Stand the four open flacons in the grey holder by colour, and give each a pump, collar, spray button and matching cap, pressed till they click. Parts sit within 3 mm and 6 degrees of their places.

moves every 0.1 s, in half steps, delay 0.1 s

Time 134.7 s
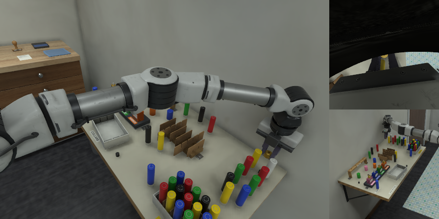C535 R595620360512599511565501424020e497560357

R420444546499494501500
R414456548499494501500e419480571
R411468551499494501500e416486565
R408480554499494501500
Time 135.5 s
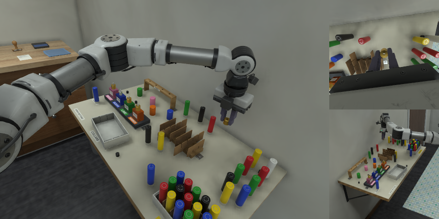C535 R556605383511599512572500431020e456550386

R407500555500492500500
R405500553
R407500552500494503500
R408500554500494503500
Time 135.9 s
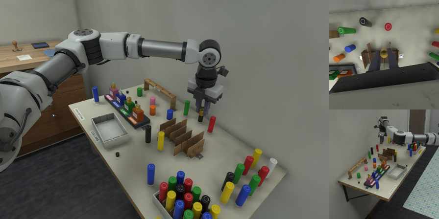C535 R536604395511599512575500434020e436549391

R407500555500494500500
R407500555500494500500
R407498555500494500500
R408498554499494501500
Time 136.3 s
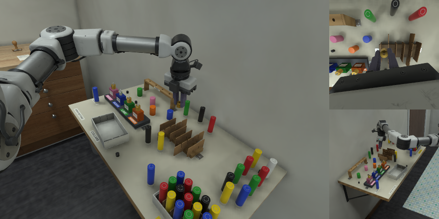C535 R518604405510599513578500437020e421549392

R408500554499494501500e421510490
R408500554500494500500
R407500555500494500500
R407500555501494501500
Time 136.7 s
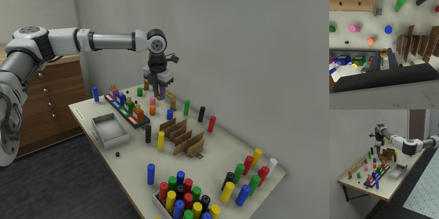C535 R498604417510599513580500441020e403551390

R407500555501494501500
R407500555500494500500
R407500555500492500500
R410500552500494500500
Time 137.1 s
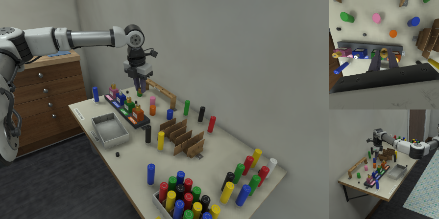C535 R477604429509599514583500444020e389552385

R417502548500494500500
R427506542
R449512530501496501500
R469512517
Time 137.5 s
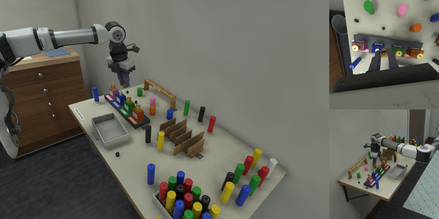C535 R458605440509599514585500448020e378553380

R487508506
hold
hold
R500500500
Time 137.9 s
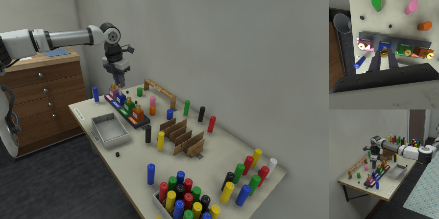C535 R455607441508599515586501449020e377554379

R500502500
R500512500
R501522499499500499500
R501524499
R500518500
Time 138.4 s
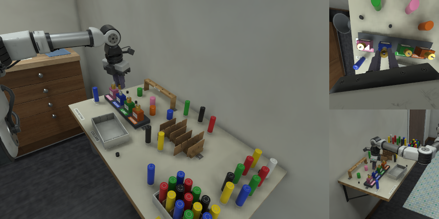C535 R455610441508599514586500449020e377556380

R500514500
R500512500
R500514500
R500518500
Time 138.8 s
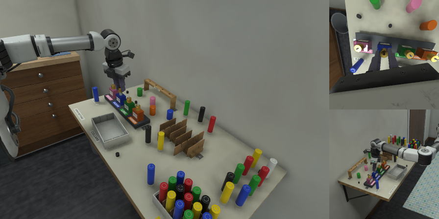C535 R455613441508599514586500449020e377557380

R500518500
R500516500
hold
hold
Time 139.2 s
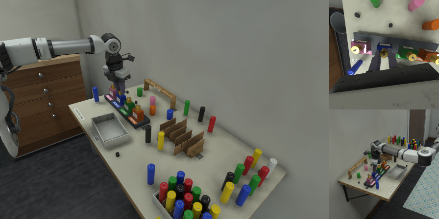C535 R455616441508599514586500449020e377559380

R500502500
hold
R500502500500500500511
hold
hold
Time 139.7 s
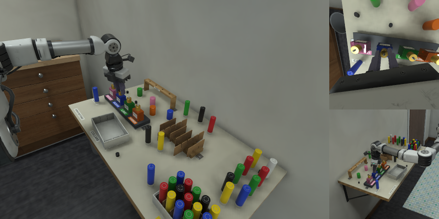C535 R455616441508599514586500449023e377559380

hold
R500496500
R500488500
R500478500
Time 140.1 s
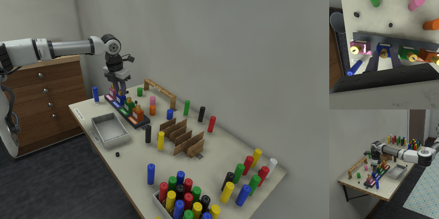C535 R455616441508599514586500449031e377558380

R500474500
R500478500
R500488500
hold
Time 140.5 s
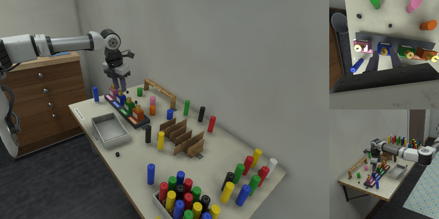C535 R455612441508599514586500449031e377556379

hold
hold
R500500500493500504500
R499502499484500509500
R499504499481500512500
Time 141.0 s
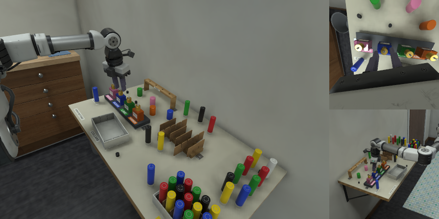C535 R455611441506599510586500449031e380555381

R499504499484500512500
R499500499490500507500
hold
hold
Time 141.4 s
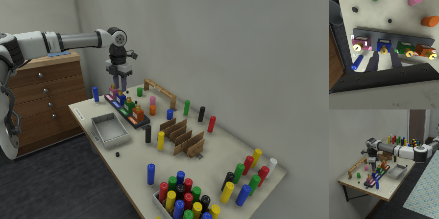C535 R455612441500600500586500449031e384555383

hold
R501500501500500500481
hold
hold
hold
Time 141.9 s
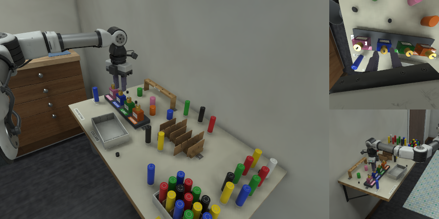C535 R455612441500600500586500449031e384555384

hold
hold
R500504500
R499508499
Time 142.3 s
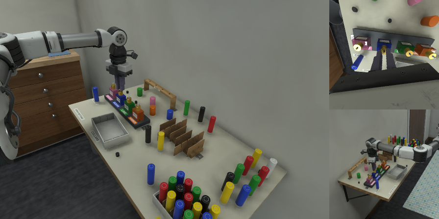C535 R455612441500600500586500449012e384555384

R499512499
R500516500
R500518500
R500522500
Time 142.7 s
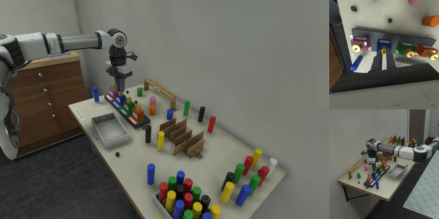C535 R455613441500600501586500449012e384556384

R500526500500500500500
R501528499
R501530499
R501530499499500501500
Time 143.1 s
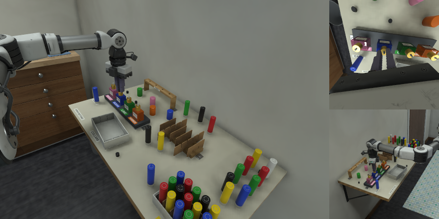C535 R455613441501600502586500449012e384556383

hold
hold
R500516500
R500504500
R501496499
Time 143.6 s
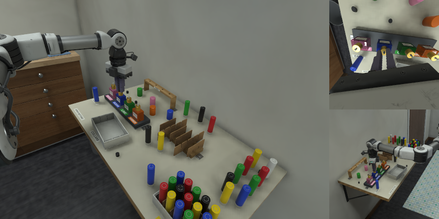C535 R455613441500600501586501449012e384556383

R501488499
R500488500
hold
R500500500
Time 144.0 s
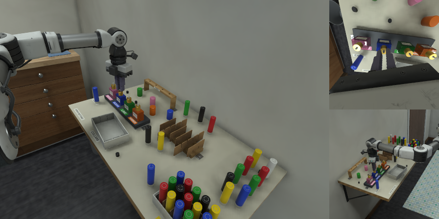C535 R455612441500600501586500449012e384555383

hold
R500496500500500500519
R506484503500498500500
R517470509500496500500
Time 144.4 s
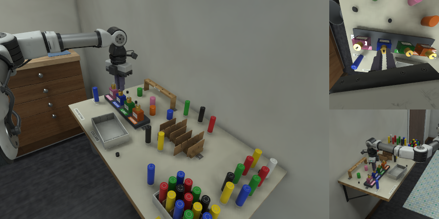C535 R455610441500600501586500449019e385554383

R538468525500494500500
R558478537500492500500
R563514537500492500500
R554550532500492500500
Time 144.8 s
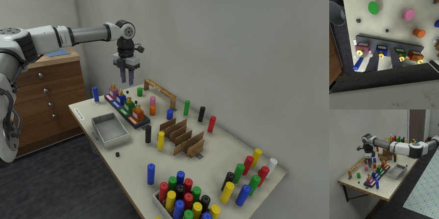C535 R466607448500600501589500454031e397553388

R536570522500492500500
R519572512500492500500
R508556506
R504534502
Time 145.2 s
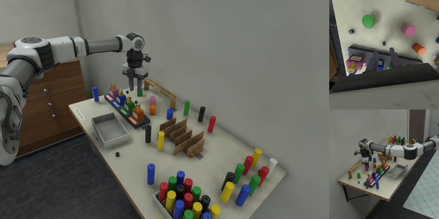C535 R471621451500600500591500459031e403560391

R500514500
hold
hold
hold
R500520500
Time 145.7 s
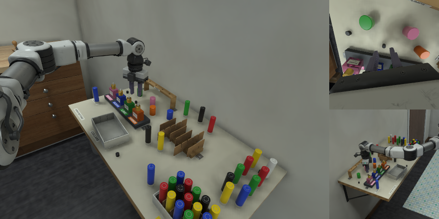C535 R471623451500600500591500458031e403561391

R499540501501498501500
R499546501
R500538500
R500530500
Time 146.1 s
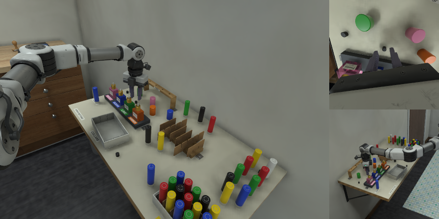C535 R471630451499600501591501459031e403565391

R499524499
hold
R500504500
hold
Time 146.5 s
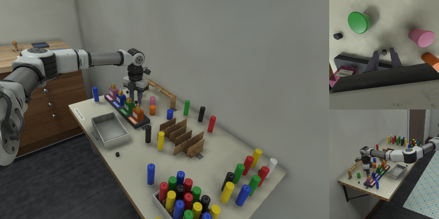C535 R471635451499600501591501459031e403566391

hold
R500500500500500500469
hold
hold
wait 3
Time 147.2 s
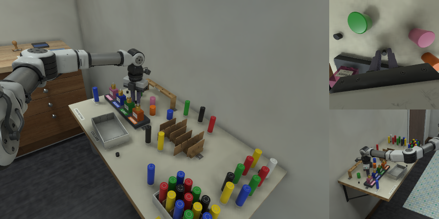C535 R471635451499600501591501459012e404566391

R500496500
R500478500
R499454499e492486497
R493426495
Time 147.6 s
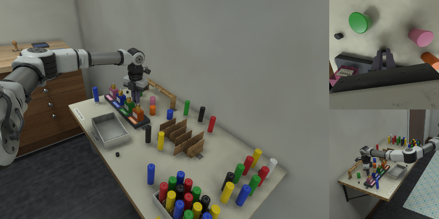C535 R471631451499600501591501459012e403564391

R488406492499502499500
R475402485
R461416478
R448450469
